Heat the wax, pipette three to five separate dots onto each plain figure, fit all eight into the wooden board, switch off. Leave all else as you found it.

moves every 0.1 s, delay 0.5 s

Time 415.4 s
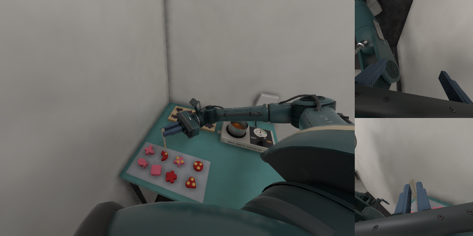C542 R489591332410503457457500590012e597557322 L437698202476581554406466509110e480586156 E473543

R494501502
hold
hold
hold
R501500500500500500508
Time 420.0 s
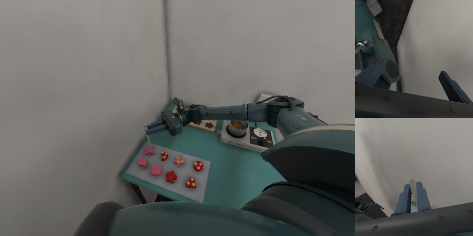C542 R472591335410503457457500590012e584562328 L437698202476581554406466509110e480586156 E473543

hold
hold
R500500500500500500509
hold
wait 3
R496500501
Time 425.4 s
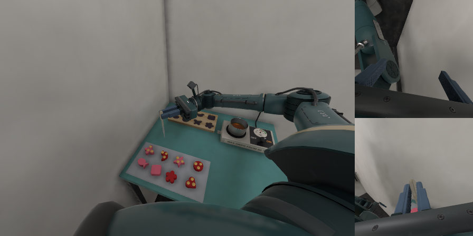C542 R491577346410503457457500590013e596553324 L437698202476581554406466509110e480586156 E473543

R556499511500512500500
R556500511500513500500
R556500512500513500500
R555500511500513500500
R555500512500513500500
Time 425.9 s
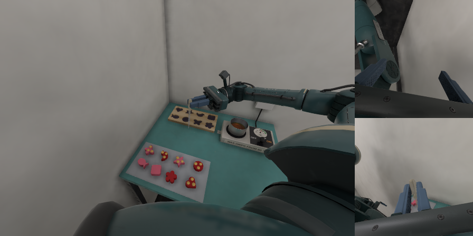C542 R520570352404503472472500596013e614544309 L437698202476581554406466509110e480586156 E473543

R557500512500514500500
R556501511500513500500e508493482
R550505510500512500500
R541510509500510500500
R525517505500506500500
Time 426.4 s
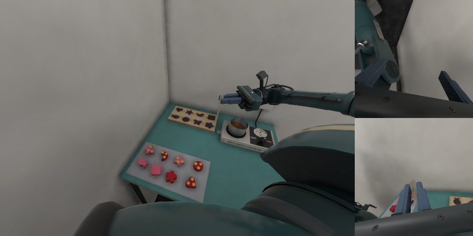C542 R550570358400503496496500600013e623536295 L437698202476581554406466509110e480586156 E473543

R511519502
R502513501500501500500
hold
hold
hold
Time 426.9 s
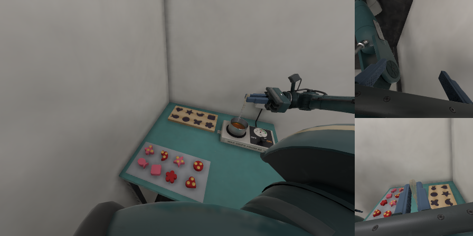C542 R574574363401503516516500599013e625533290 L437697202476581554406466509110e480586155 E473543

R500500500500500500504
hold
hold
R500501500500500500504
R500506500
R499512500
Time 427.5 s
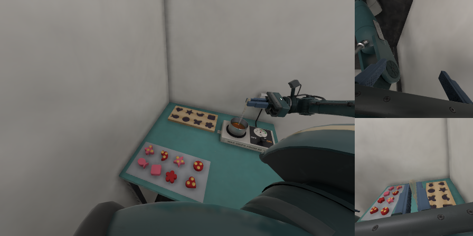C542 R575577364401503517517500599012e624534291 L437697202476581554406466509110e480586155 E473543

R499515500
R500514500
R500508500
R500503500
hold
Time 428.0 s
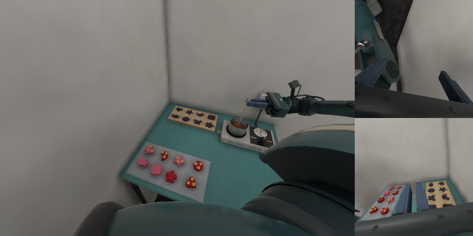C542 R575579364401503517517500599010e624535293 L437697202476581554406466509110e480586155 E473543

hold
hold
hold
hold
R500500500500500500509
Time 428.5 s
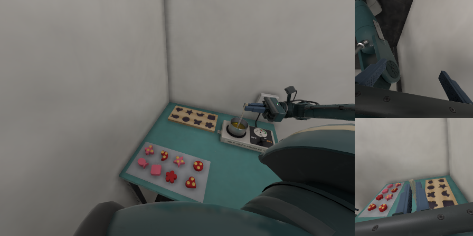C542 R575583364401503517517500599010e623537295 L437697202476581554406466509110e480586155 E473543

hold
R500500500500500500509
hold
R500500500500500500509
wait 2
R500488500
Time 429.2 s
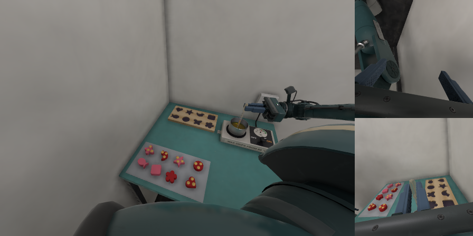C542 R575583364401503517517500599012e623537294 L437697202476581554406466509110e480586155 E473543

R499477500
R494470498
R486469495
R470479488
R456491483e505495485
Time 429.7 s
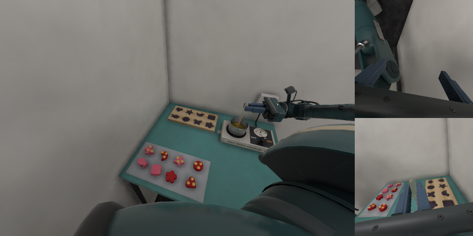C542 R575583364401503517517500599012e623536294 L437697202476581554406466509110e480586155 E473543

R448498480
R446499479
R446501479
R446500479
R446501479
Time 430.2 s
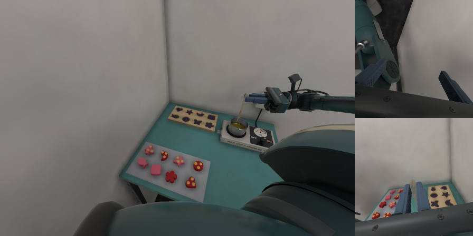C542 R565570360401503517517500599012e627531285 L437697202476581554406466509110e480586156 E473543

R446501479
R446500480
R446500479500499500500
R446503479500498500500
R447505479500496500500
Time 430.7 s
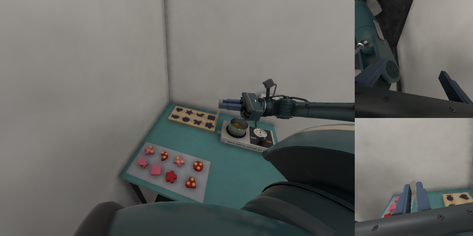C542 R536570348401503517517500599012e626531285 L437698202476581554406466509110e480586156 E473543

R451508481500492500500
R456512482500488499500
R459517483500484500500e469517539
R461519484500481500500e463513540
R461520485500479500500e457510540
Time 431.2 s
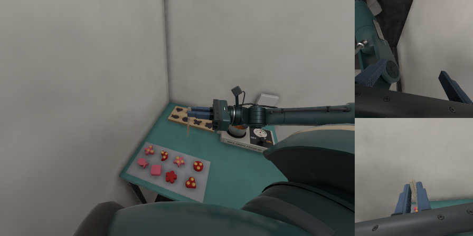C542 R506570337401503514514500599013e621539299 L437698202476581554406466509110e480586156 E473543

R462521484500479500500e453509537
R464520484500480499500
R469518487500483499500
R479517491500489500500
R490516495500494500500
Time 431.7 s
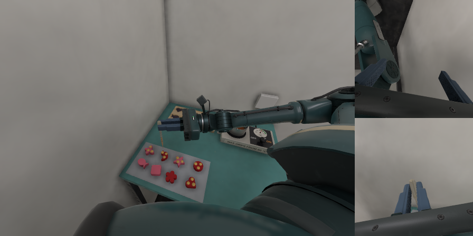C542 R483578327401503486486500599012e602548320 L437698202476581554406466509110e480586156 E473543

R497510498
hold
hold
hold
R500500501500500500508
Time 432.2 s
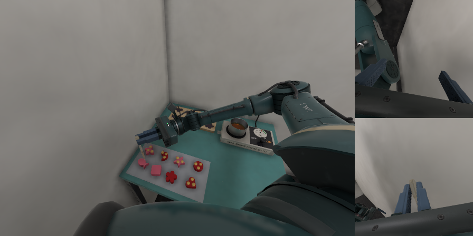C542 R467589320410503457457500590012e582553331 L437698202476581554406466509110e480586156 E473543

hold
R500500500
hold
hold
R500500500500500500509
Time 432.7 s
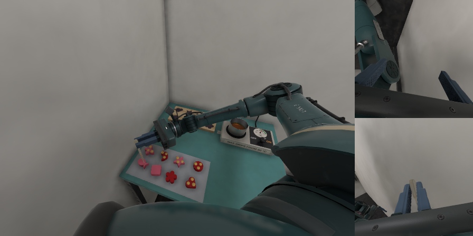C542 R467590320410503457456500590012e581553332 L437698202476581554406466509110e480586156 E473543

hold
hold
hold
hold
R496500501
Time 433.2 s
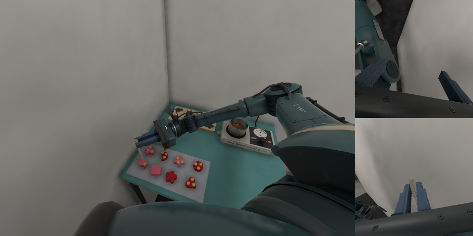C542 R467590320410503456456500590012e581553332 L437698202476581554406466509110e480586156 E473543

R491501501
R489501502
R491501502
R495501501
hold
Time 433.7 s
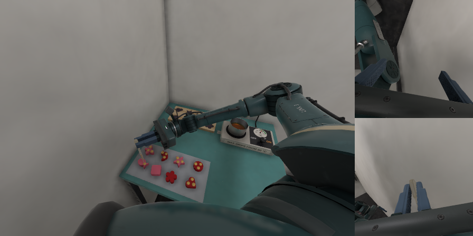C542 R466590320410503456456500590012e581553332 L437698202476581554406466509110e480586156 E473543

hold
hold
R500500500500500500508
hold
hold
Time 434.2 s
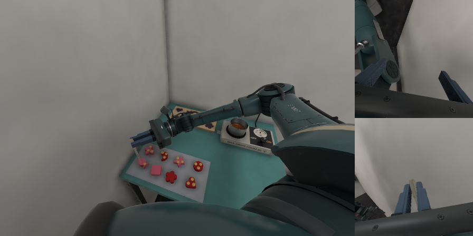C542 R462591320410503456456500590012e577554333 L437698202476581554406466509110e480586156 E473543

hold
hold
R500500500500500500509
hold
hold
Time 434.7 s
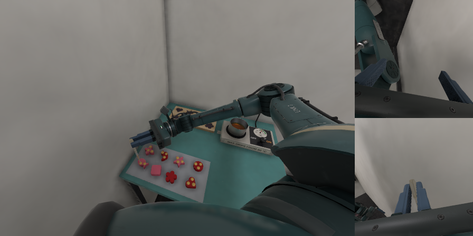C542 R462591320410503456456500590012e577554333 L437698202476581554406466509110e480586156 E473543

hold
hold
R499500504
R498500509
R497499510
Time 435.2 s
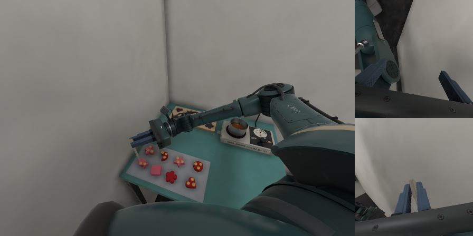C542 R462591320410503456456500590012e577554333 L437698202476581554406466509110e480586156 E473543

R498499509
R499500506
hold
hold
hold
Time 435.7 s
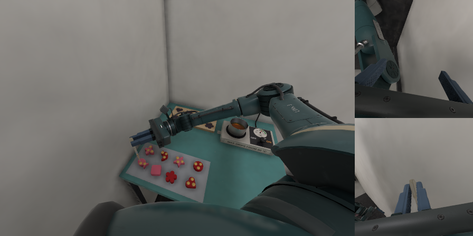C542 R462591323410503456456500590013e576554333 L437698202476581554406466509110e480586156 E473543

R500500500500500500508
hold
hold
hold
hold
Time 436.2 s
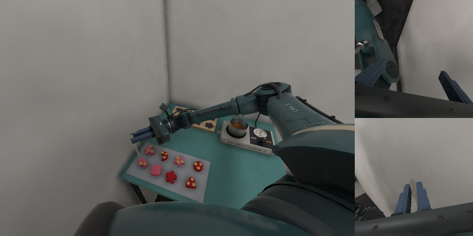C542 R461591325410503456456500590013e575554334 L437698202476581554406466509110e480586156 E473543

R500500500500500500509
hold
hold
hold
hold
